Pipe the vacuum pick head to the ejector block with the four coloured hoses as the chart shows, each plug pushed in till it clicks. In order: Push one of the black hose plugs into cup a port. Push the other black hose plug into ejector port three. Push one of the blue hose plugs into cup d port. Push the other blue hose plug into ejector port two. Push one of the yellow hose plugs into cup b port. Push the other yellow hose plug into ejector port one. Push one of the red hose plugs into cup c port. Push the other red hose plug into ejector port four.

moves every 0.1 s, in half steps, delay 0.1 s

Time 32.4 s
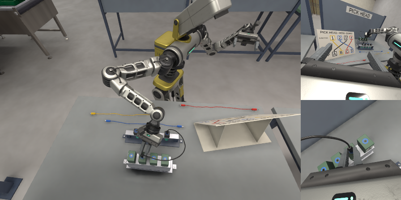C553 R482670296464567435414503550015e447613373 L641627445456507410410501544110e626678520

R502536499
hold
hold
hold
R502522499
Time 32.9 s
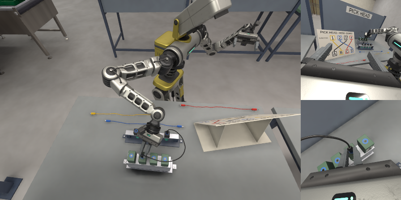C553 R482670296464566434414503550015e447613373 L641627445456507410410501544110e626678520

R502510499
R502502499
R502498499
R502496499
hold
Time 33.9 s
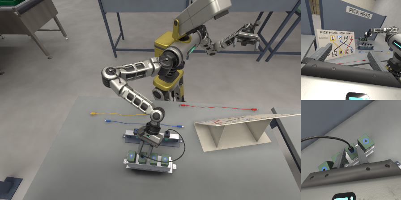C553 R483670297465569437413502550035e447612374 L641626444457507410410501544110e627678520

R508472519
R514458527
R517448532
R517448532e494504512
R513460525
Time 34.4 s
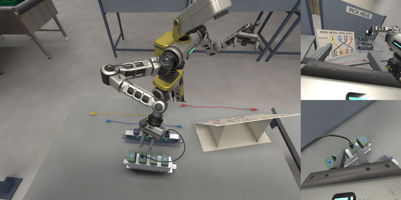C553 R486658303465569437413502550035e445612377 L641627444457507410410501544110e626678520

R509474516
R505488507
R501496502
hold
hold
B500500498
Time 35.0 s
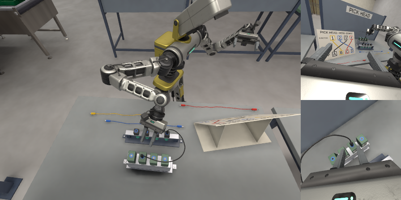C553 R488655306465569437413502550035e445612377 L641626444457507410410501544110e627678520

B499500491
B498500482
B497500472
R498500501 L499500498 B496500463
R498500501 B495500454
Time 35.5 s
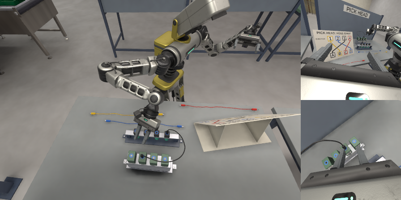C553 R475655311460569440418502557035e438612386 L639627437450507414414501551110e630678513

B495500446
R497500500 B494501439
B493501433
R498500501 L500500500 B492500428
B492500423
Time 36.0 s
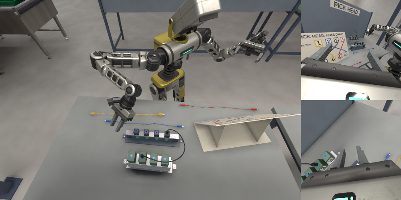C553 R439655332447569451433502574035e421612413 L628627416431507428428501569110e638678492

L499500498 B492501420
B492501419
B492501418
B492501419
B492500421
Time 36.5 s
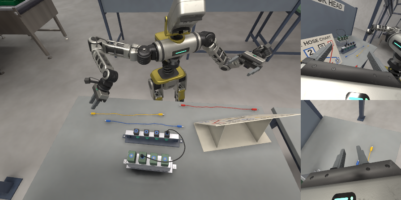C553 R403655369435570469458502591035e410612453 L608627393412507452452501588110e640678463

B492500424
B493500427
B493501432
B494501439
B494500446
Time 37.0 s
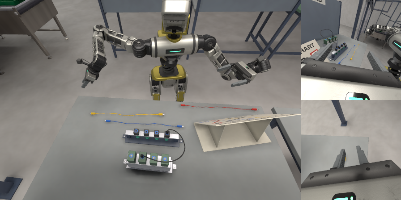C553 R381655410429570487484502599035e410612489 L586627379403507477477501597110e635678439

B495500454
L500500500 B496500462
R502500499 L503500500 B497500472
B498500481
R500500497 B499500491
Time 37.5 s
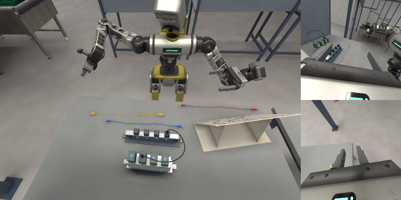C553 R375655432428570496496502600035e413612506 L574626375401507489489501599110e630678427

R500500497 L501500502
hold
hold
R500500500 L500500500
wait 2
R503492490508492497500
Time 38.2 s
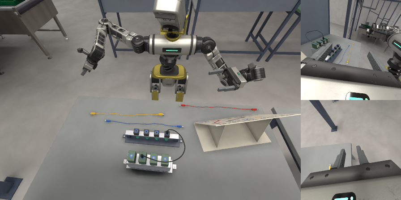C553 R375655432428569496497502600035e413612506 L574627375401507490490501599110e630678427

R504486478517482493500
R509494457528468488500
R516510442540452484500
R526522428549438483500
R533528421553430482500
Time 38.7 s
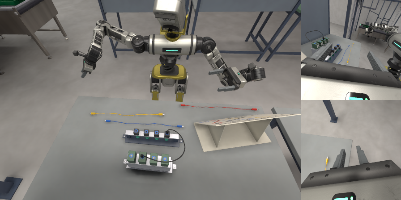C553 R377655422437577495468479592035e407613495 L574626375401507490490501599110e630678427

R539530419553426482500
R541530420553424485500
R547530423551422489500
R550532426549422490500
R552530427549420493500
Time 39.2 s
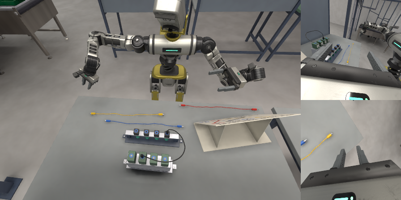C553 R389663401452587497417455532035e399623470 L574627375401507490490501599110e630678427

R553528429548418496500
R555528432547418497500e509542411
R555528435548418498500
R555530435547418501500
R556536437547416501500
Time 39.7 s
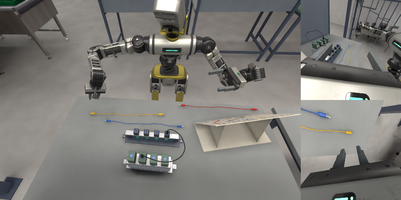C553 R403671382455589503423463448035e403635445 L574627375401507490490501599110e630678427

R555544439548416503500e529510423
R550552443545420505500
R542562451538434505500
R531570464528450505500
R519564479518468505500
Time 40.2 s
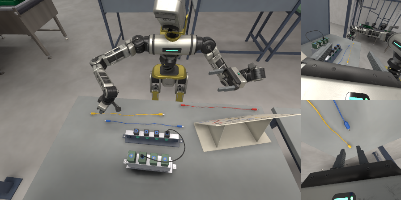C553 R416685368449586506478493403035e411640427 L574627375401507489490501599110e630678427

R510554490510484503500
R504542495503494500500
R503530498502498499500
R502518499
R500510500
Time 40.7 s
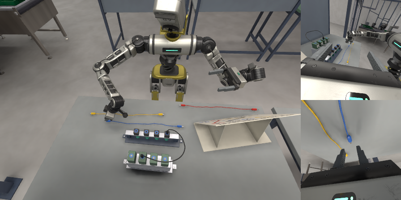C553 R418696365447585506490500401035e413643425 L574627375401507490490501599110e630678427

hold
hold
R500500500
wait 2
R498512501
R496524501
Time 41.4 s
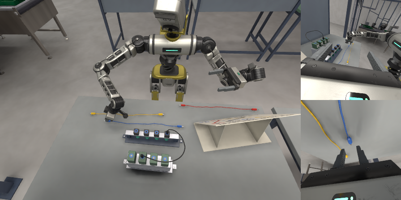C553 R418697365447585506490500401035e413644425 L574627375401507490490501599110e630678427

R491536501
R490540500
R493536500
R496526501
R498516501
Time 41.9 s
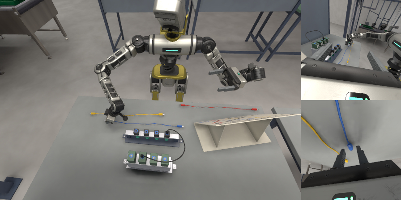C553 R416707365447585506489500401035e414647426 L574627375401507490490501599110e630678427

R498510501
hold
hold
R500500500500500500465
hold
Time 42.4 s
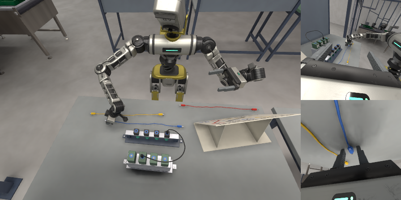C553 R416708366447585506490500401035e414647426 L574627375401507490490501599110e630678427

hold
hold
hold
hold
R502484499
R503464498497500500500
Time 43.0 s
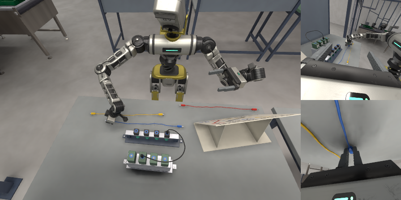C553 R416707366447585506490500401015e414647426 L574627375401507490490501599110e630678427

R511440492493502497500
R526424484487504492500
R551416469474508484500
R576418454462514478500
R594432446455518471500
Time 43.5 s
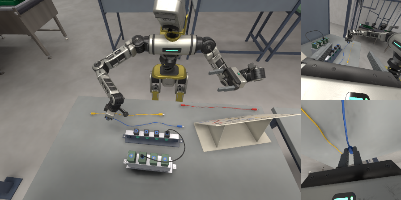C553 R426688359457590492483483403015e413641425 L574626375401507490490501599110e630678427

R602448443450522464500
R605458444450526457500
R604462447450530450500
R599462450449532445500
R592462453451534441500
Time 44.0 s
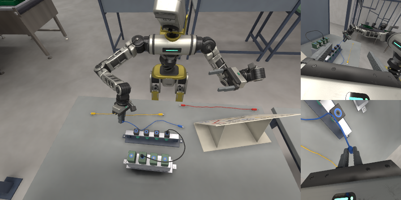C553 R454676345488589457447457427015e416645422 L574627375401507490490501599110e630678427

R579462459454538434500
R567464463456540431500
R548472471461536434500
R532484480468532440500
R515502487473526451500
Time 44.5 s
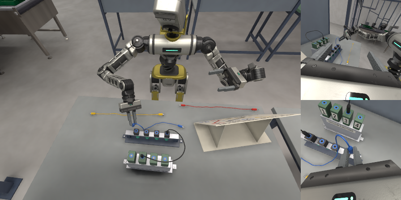C553 R470668336515566426408481465015e416654427 L574627375401507490490501599110e630678427

R507516493480520461500
R502524496487512475500
R499526498495506489500
R499520498
R500512500500502500500
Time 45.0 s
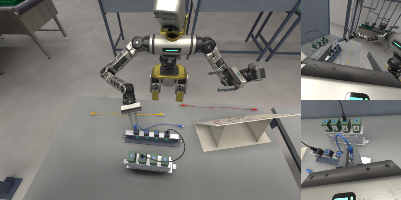C553 R471673335519554418403498476015e416661434 L574627375401507490490501599110e630678427

hold
R500504500500500500500
hold
R500500500
hold
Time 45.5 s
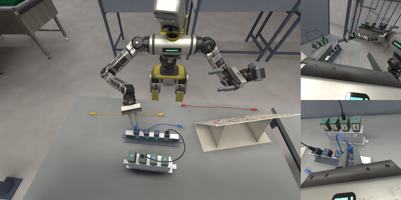C553 R471674335518554418403498477015e416662434 L574627375401507490490501599110e630678427

hold
R500500500
hold
R500502500
R498510501499500498500
R500516503498500497500
R500518503
R500516500
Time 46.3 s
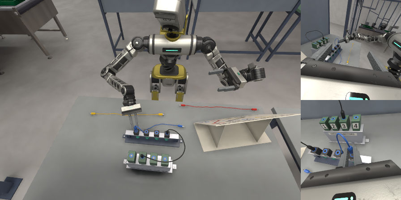C553 R471676335519553417403499477015e416663436 L574627375401507490490501599110e630678427

R500518500
R500522500
R500530500
R500536500
R500536500504500499500
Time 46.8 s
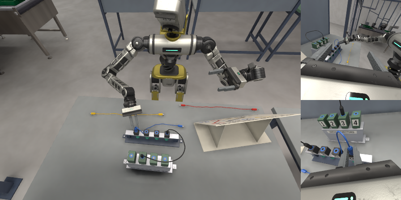C553 R471680335519551416403498477015e417665437 L574626375401507490490501599110e630678427

R500542500
R499542498
R500536500
hold
hold
R500522500
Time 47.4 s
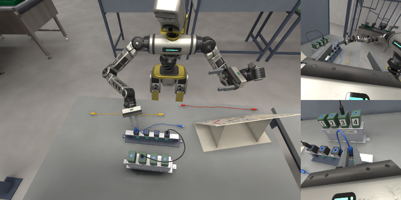C553 R471681335520549415403499477015e417666438 L574626376401507490490501599110e630678427

R500510500
R500502500
R500498500
R500496500
hold
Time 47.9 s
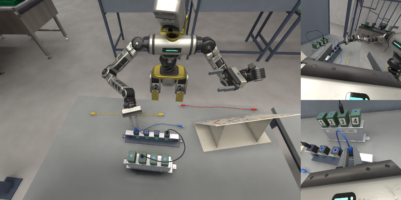C553 R471681335519553418403499477015e417665437 L574627375401507490490501599110e630678427

hold
R500498500500500500520
hold
R499496506
R498492514
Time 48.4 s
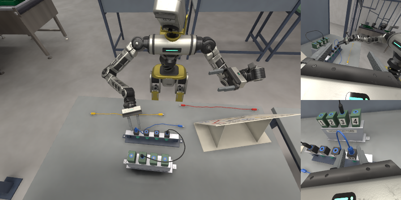C553 R471680335520553418403500477035e417665437 L574626375401507490490501599110e630678427

R493476525e480480514
R491462536e474472518
R491454543e472468522
R491454543
R491464533
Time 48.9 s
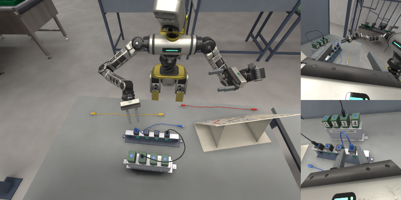C553 R468671345519553418403499477035e410658442 L574626375401507490490501599110e630678427

R495478521
R498490511
hold
R500498500
hold
hold
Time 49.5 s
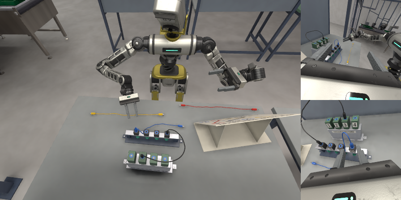C553 R468667348519553418403499477035e409655444 L574626375401507490490501599110e630678427

hold
R510492500500500497500
R523486501504502492500
R538486502513510474500
R553494502527516454500
R568500503536524440500
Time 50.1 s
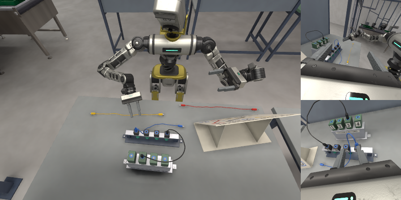C553 R475665348525557422403520484035e413659438 L574626375401507490490501599110e630678427

R579504505543528433500
R583508508549532431500
R585512509553534433500
R585516509557536438500
R583520508559536441500e569528456
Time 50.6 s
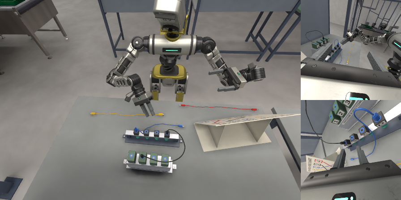C553 R497668350543569442435569532035e430670424 L574626375401507490490501599110e630678427

R583522508561538448500
R583526508564540452500
R585530509567540456500
R582534509569542459500
R579542508570542463500
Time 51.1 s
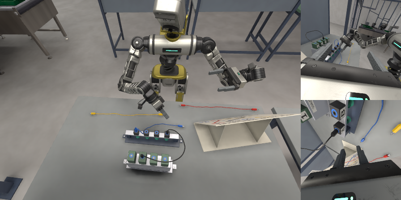C553 R520675352558574467486550586035e450676415 L574626375401507490490501599110e630678427

R575550509569540469500
R567556509562534476500
R553558507552528483500
R537556504532518490500
R523552501512508496500
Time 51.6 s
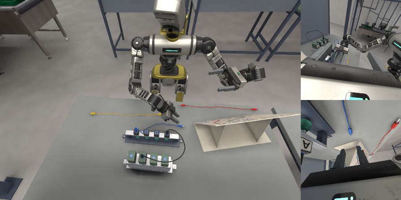C553 R536689354567573487519501598035e465681416 L574627375401507490490501599110e630678427

R511540502
R504528502500500500500
R500518500
R499512498
hold
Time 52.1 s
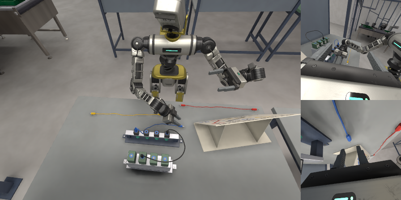C553 R537697354567573487519500598035e466683418 L574627375401507490490501599110e630678427

R500502500
hold
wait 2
R503510500
R507524500
R510536498
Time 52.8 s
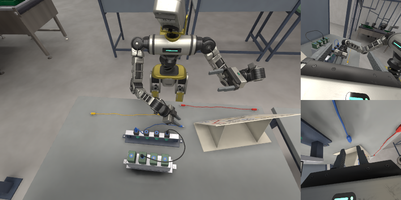C553 R538699354567573487519500598035e467684419 L574627375401507490490501599110e630678427

R510540498
R509536499
R507528500
R504516499
R503510500
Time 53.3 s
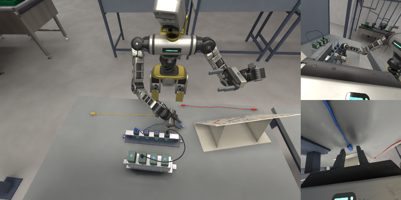C553 R540707354567573487519500598035e468686421 L574627375401507490490501599110e630678427

hold
hold
R499500498500500500465
hold
hold
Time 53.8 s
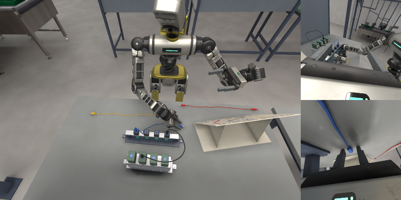C553 R540708353567573487519500598017e468686421 L574627375401507490490501599110e630678427

hold
hold
hold
R500484500
R500464500
R499440498498500501500
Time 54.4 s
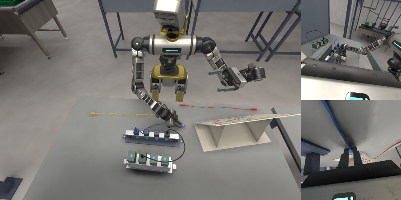C553 R540705353567573487519500598015e468685420 L574627375401507490490501599110e630678427

R499422496497498502500e506480477
R498398490492494506500
R497384485489490508500
R491380477482486513500
R488382469474482516500
